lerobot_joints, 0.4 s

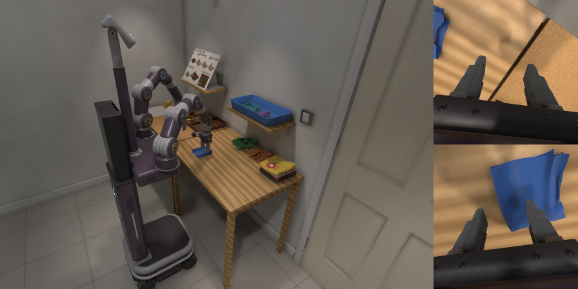R joints -34 42 28 72 6 36 29, 446 83 62, 0 7 -100, -1 100 7, 59. L joints 23 10 37 100 1 33 -3, 375 322 142, -1 -1 -100, -34 94 -1, 57. Torso joints 672. Base. Camera -294 -1190 951, 48 72 -50, 84 -54 2
{"right_j1.pos": -33.5, "right_j2.pos": 41.7, "right_j3.pos": 28.0, "right_j4.pos": 72.1, "right_j5.pos": 5.8, "right_j6.pos": 36.0, "right_j7.pos": 28.6, "right_grip.pos": 63, "left_j1.pos": 23.0, "left_j2.pos": 9.6, "left_j3.pos": 37.2, "left_j4.pos": 100.3, "left_j5.pos": 0.5, "left_j6.pos": 33.2, "left_j7.pos": -3.3, "left_grip.pos": 61, "t1.pos": 672.5, "forward.pos": 0.0, "left.pos": 0.0, "turn_left.pos": 0.0}

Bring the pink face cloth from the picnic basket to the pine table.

{"right_j1.pos": -33.6, "right_j2.pos": 43.4, "right_j3.pos": 28.0, "right_j4.pos": 71.0, "right_j5.pos": 5.8, "right_j6.pos": 35.5, "right_j7.pos": 28.6, "right_grip.pos": 63, "left_j1.pos": 23.0, "left_j2.pos": 9.7, "left_j3.pos": 37.2, "left_j4.pos": 100.3, "left_j5.pos": 0.5, "left_j6.pos": 33.2, "left_j7.pos": -3.3, "left_grip.pos": 61, "t1.pos": 672.5, "forward.pos": -0.1, "left.pos": 0.0, "turn_left.pos": 0.0}
